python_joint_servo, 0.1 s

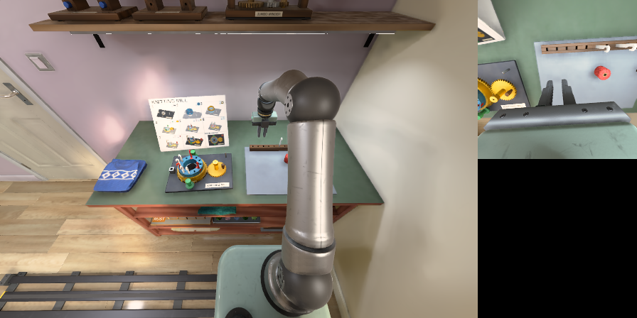R joints -1 36 3 83 -2 61 2, 627 35 183, 0 0 -100, 5 -100 0, 17. Torso joints 517. Base. Head 0 50. Camera 9 150 724, 64 0 -77, 0 -100 0
arm.servo_j([-0.021, 0.636, 0.057, 1.448, -0.035, 1.059, 0.038])
arm.gripper.move(0.017)
torso.move(0.517)
base.move(0.000, 0.000, 0.000)
head.move(0.002, 0.873)

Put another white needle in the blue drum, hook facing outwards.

arm.servo_j([0.061, 0.700, 0.047, 1.334, -0.030, 1.110, -0.048])
